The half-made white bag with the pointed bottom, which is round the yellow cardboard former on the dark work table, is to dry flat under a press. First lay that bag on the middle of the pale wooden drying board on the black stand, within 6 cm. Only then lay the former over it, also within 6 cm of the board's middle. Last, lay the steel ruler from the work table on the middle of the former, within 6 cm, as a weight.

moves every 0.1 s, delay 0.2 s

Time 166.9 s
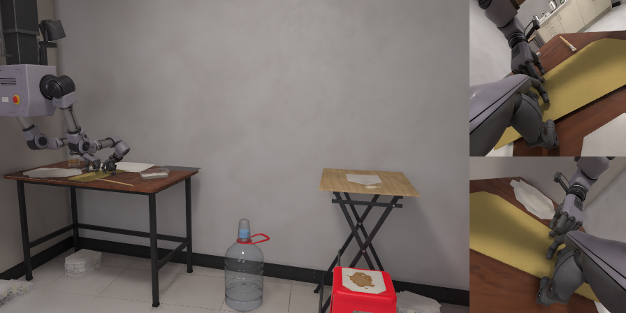C510 R298631855489599506418487556020t515522608i523570610m505543574r489540566l473538560e287570772 L268630868513599495406514532019t515477607i523429609m505457574r489460566l473462560e211571809

R498500501 L504500498
Rt501507499 Lt502494499
hold
hold
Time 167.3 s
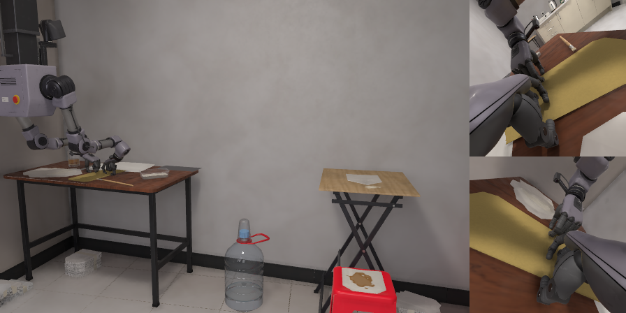C510 R299631854489599506418487556019t516523608i523570610m505543574r489540566l473538560e288570772 L269631868513599495406513532020t516477608i523429609m505457574r489460566l473462560e211571809

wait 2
R497500502 L503501498
R496500502t501506499
L504500497
Lt501493499
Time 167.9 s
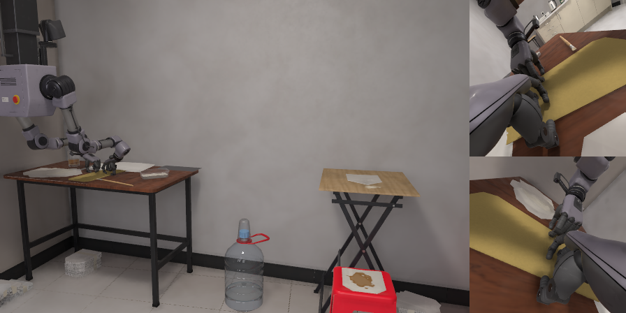C510 R299631855489599506418488556020t516522609i523570610m505543574r489540566l473538560e287570772 L269631868512599495406513532020t516478608i523429609m505457574r489460566l473462560e211571809

Rt500507498
R496501502
L503501498t501492498
L503501498
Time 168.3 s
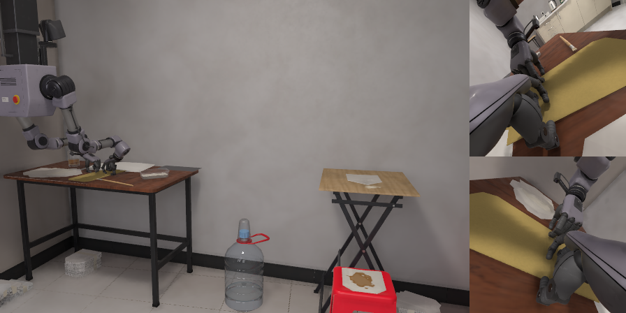C510 R298631855489599506418488556020t515522608i523570610m505543574r489540566l473538560e287570772 L269631868512599495406513532021t515479609i523429609m505457574r489460566l473462560e212571809

hold
R497500501
Rt501507499
hold
hold
Lt500492499
hold
hold
hold
hold
hold
hold
Lt501493499
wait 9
Lt500493499
hold
hold
R496500501
R496499502 L503500498t500494499
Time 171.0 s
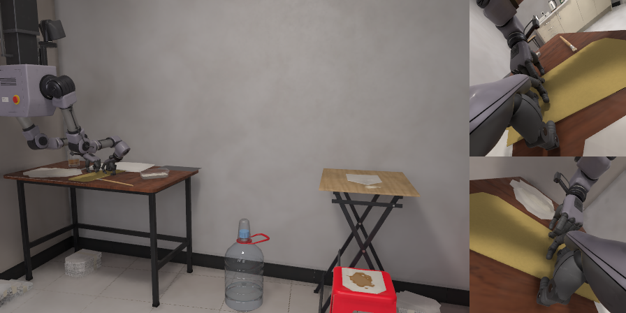C510 R298631855489599506418487556021t515521609i523570610m505543574r489540566l473538560e287570772 L269631868512599495406513532022t515480609i523429609m505457574r489460566l473462560e212571809

R496499502t502508499 L504499498
R496498502 L504499498
hold
Lt501492498
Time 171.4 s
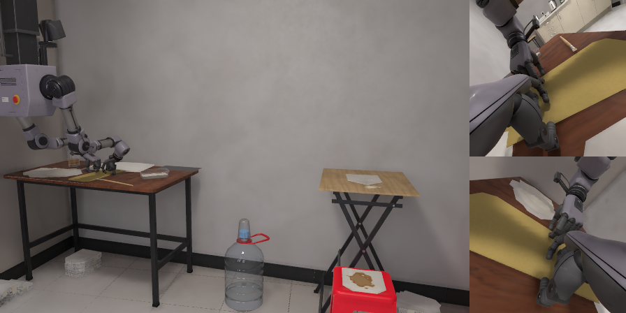C510 R298630855489599506418488556022t515520609i523570610m505543574r489540566l473538560e287570773 L270630867512599495406513532023t515481610i523429609m505457574r489460566l473462560e212571808

hold
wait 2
B496500500
B485500500
B474500500
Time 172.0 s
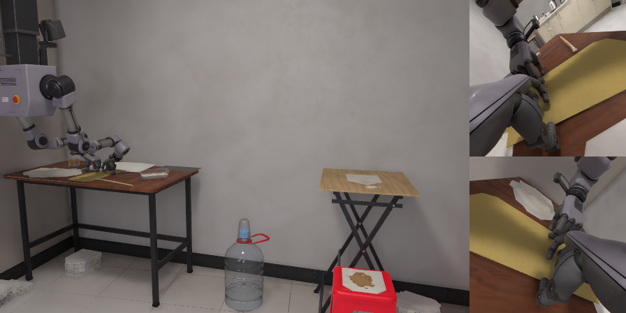C510 R298630855489599506418487556022t515520610i523570610m505543574r489540566l473538560e287570772 L270630867512599495406513532024t515481609i523429609m505457574r489460566l473462560e212571808

B472500500
Rt501508498 B482500500
L504498501
Lt502492499
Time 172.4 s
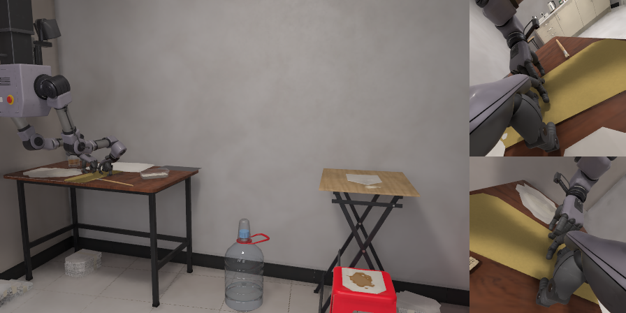C510 R293630845489599506418487556022t515520609i523570610m505543574r489540566l473538560e282570763 L265631857512599495406513532024t514481609i523429609m505457574r489460566l473462560e207571799

hold
hold
hold
hold
